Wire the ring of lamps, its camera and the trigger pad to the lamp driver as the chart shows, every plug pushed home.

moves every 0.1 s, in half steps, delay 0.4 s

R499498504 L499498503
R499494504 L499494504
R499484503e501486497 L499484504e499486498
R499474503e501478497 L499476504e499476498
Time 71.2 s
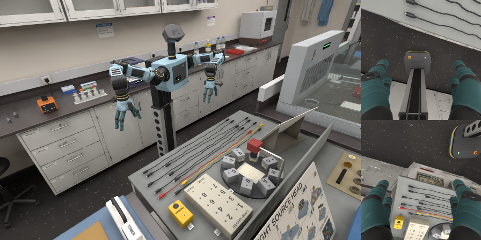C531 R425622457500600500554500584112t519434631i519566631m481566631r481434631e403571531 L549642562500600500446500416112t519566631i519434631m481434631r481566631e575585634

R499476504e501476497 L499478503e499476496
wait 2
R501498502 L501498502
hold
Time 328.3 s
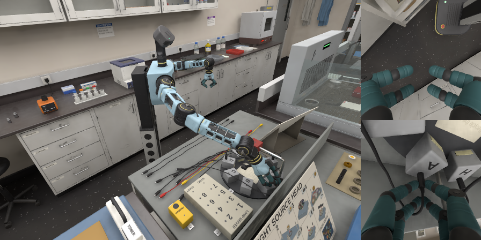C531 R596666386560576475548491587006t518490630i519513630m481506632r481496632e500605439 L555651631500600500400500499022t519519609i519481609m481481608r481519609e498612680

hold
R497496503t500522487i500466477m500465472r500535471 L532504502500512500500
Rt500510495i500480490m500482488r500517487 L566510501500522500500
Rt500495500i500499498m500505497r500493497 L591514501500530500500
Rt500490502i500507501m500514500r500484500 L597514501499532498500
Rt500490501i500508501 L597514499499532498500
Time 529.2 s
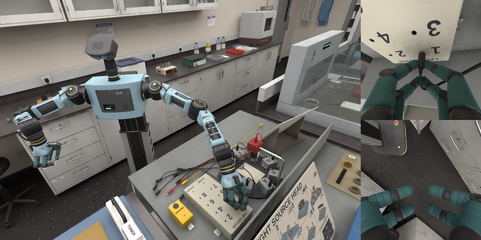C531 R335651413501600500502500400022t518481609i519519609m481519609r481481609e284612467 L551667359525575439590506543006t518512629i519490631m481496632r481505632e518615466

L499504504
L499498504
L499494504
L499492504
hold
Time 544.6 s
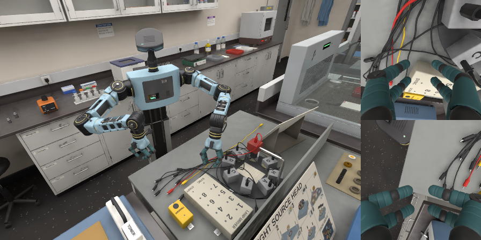C531 R445656424500600500587500450022t518481609i519519609m481519609r481481609e374617447 L531667420484594469589500454038t519527631i519473631m481473631r481527631e559613512

L509544490
L508542493
L508538493
L507534496
L505528496
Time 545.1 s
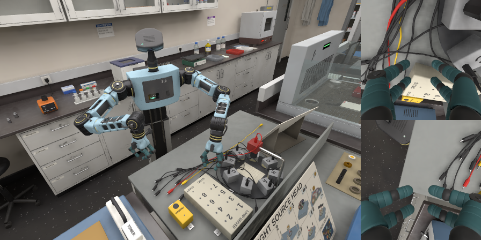C531 R445656424500600500587500450022t518481609i519519609m481519609r481481609e374617447 L532672419484594469589500454038t519527631i519473631m481473631r481527631e557615511

L504526499
L503522501
L501518502
L501512502
hold
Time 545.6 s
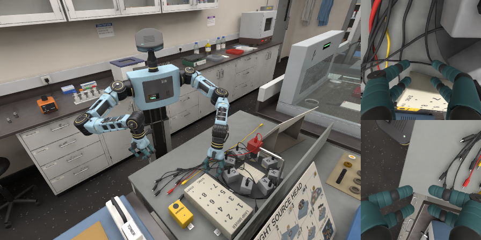C531 R445656424500600500587500450022t518481609i519519609m481519609r481481609e374617447 L533680417484594469589500454038t519527631i519473631m481473631r481527631e554618509

hold
hold
Lt500495500i500505500m500505500r500495500
hold
Lm500505500r500495500
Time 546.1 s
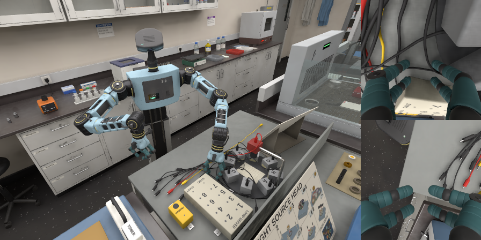C531 R445656424500600500587500450022t518481609i519519609m481519609r481481609e374617447 L534684416484594469589500454037t519527631i519473631m481473631r481527631e553619508

Lt500495500i500504500m500505500r500495500
Lt500495500i500504500m500505500r500495500
L499504504500500500500t500495500i500504500m500505500r500495500
Lt500495500i500504500m500505500r500495500
Lt500495500i500504500m500505500r500495500
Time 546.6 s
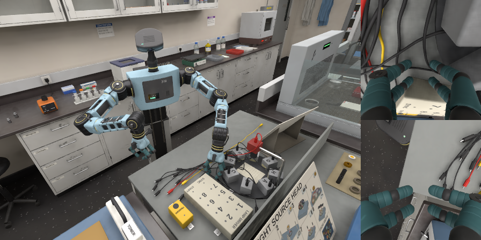C531 R445656424500600500587500450022t518481609i519519609m481519609r481481609e374617447 L534684416484594469589500454030t519523631i519476631m481478631r481522631e553619508

Lt500495500i500504500m500505500r500495500
Lt500495500i500499500m500505500r500495500
Lt500495500m500505500r500495500
Lt500495500m500505500r500495500
Lt500495500m500505500r500495500
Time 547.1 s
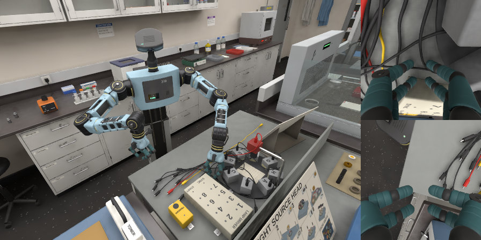C531 R445656424500600500587500450022t518481609i519519609m481519609r481481609e374617447 L534684416485594469589500454018t518515631i519481631m481486631r481514631e553619508

Lt500495500m500505500r500495500
Lt501495500m500506500r500495500
Lt501495500m500506500r500495500
Lt501495500m500507499r500494499
Lt500495500r500493499
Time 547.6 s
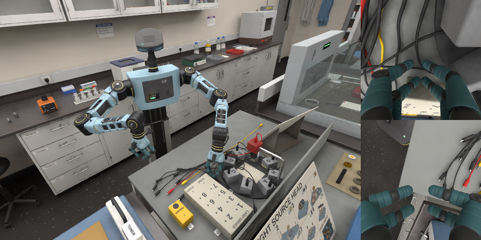C531 R445656424500600500587500450022t518481609i519519609m481519609r481481609e374617447 L534684416485594469589499454013t518509631i519480631m481493631r481508631e553619508

Lt500499500i500501500r500495498
Lt500490494i500517494m500521488r500479489
Lt500481488i500532485m500535476r500466477
Lt500477483i500538476m500542464r500458465
Li500536478m500541465r500459466
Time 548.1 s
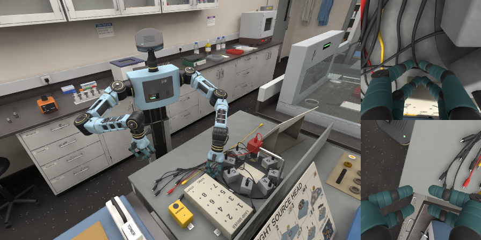C531 R445656424500600500587500450022t518481609i519519609m481519609r481481609e374617447 L534684416485594469589499454007t518503631i519480631m481494633r481507633e553619508

hold
hold
L499494504
L499486504
L497480505t501479486i500533481m500539469r500462470
L497478505t501485491i500525488m500532478r500468479
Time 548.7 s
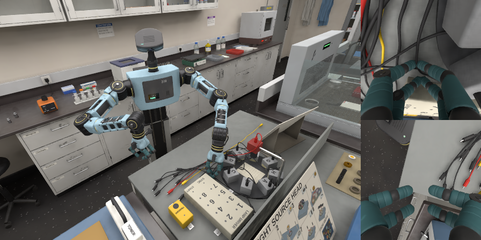C531 R445656424500600500587500450022t518481609i519519609m481519609r481481609e374617447 L534684416484594469589500454000t518500629i519485629m481496632r481505632e553619508

L497478505t500490495i500517494m500524486r500476486
L497480505i500516494r500477487
L497486505
L499492504m500524486
hold
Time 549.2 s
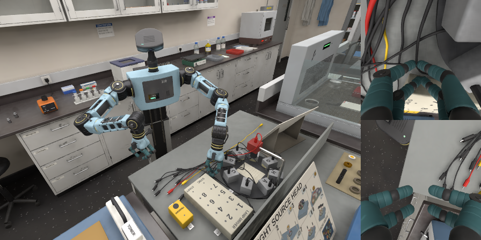C531 R445656424500600500587500450022t518481609i519519609m481519609r481481609e374617447 L533681417485594469589500454000t518501630i519484629m481496632r481505632e554618509

hold
hold
L491488511500496500500
L483478518500494500500
L479474524500492500500
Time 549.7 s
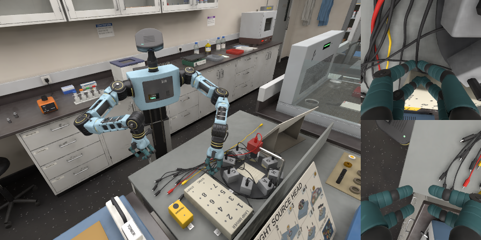C531 R445656424500600500587500450022t518481609i519519609m481519609r481481609e374617447 L533679417484594469589500454000t518501630i519484630m481495633r481506632e555617509

L477474527500490500500t501489493i500519492m500526484r500475485
L474480530500488500500t501486492i500523490m500530481r500471482
L473484532500486500500t500489493i500519492m500526484r500475485e514492510
L471490533501484502500t500486492i500522490m500530481r500471482e511494509
L472494535501484502500t500490494i500516493m500524486r500477486e512494511
L470496537501484502500t501487493i500520491m500528483r500473483
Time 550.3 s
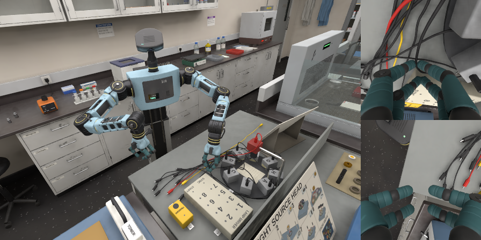C531 R445656424500600500587500450022t518481609i519519609m481519609r481481609e374617447 L530675420486594468591500459000t518501630i519484630m481496633r481506632e558616512

L471498539500482500500t501490494i500516493m500524486r500477486
L469498538502482499500
L470498537502482499500r500477487
L472500535501484502500
L474502534501486502500
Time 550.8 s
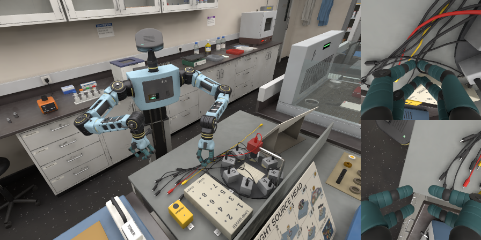C531 R445656424500600500587500450022t518481609i519519609m481519609r481481609e374617447 L523673428490594467596500470000t518501630i519484630m481496633r481506632e561615515

L475506532500488500500
L478508529500490500500
L480510528500492500500
L482510527502492499500
L481512525502494499500
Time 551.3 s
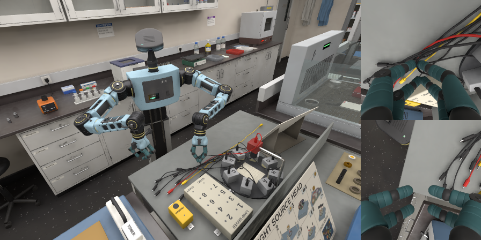C531 R445656424500600500587500450022t518481609i519519609m481519609r481481609e374617447 L517673435495594466599500484000t518501630i519485630m481496633r481506632e563616518

L482510523501494502500
L489506516
L495502510
hold
hold
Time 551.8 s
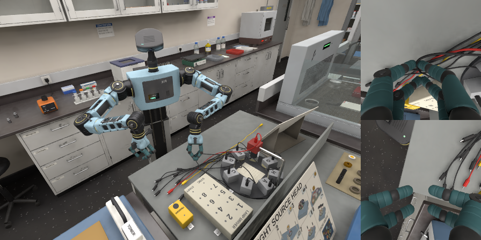C531 R445656424500600500587500450022t518481609i519519609m481519609r481481609e374617447 L512675441497594466600499491000t518501630i519485630m481495633r481506632e563618518

hold
L511502509
L523504518
L531504523
L533504523
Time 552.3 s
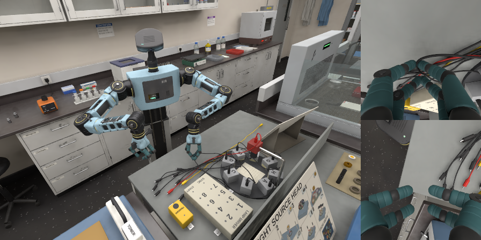C531 R445656424500600500587500450022t518481609i519519609m481519609r481481609e374617447 L511676443497594466600500492000t518501630i519485630m481495633r481506632e563618519

L530508519
L527512516
L521518512
L518522509499498498500
L515526508
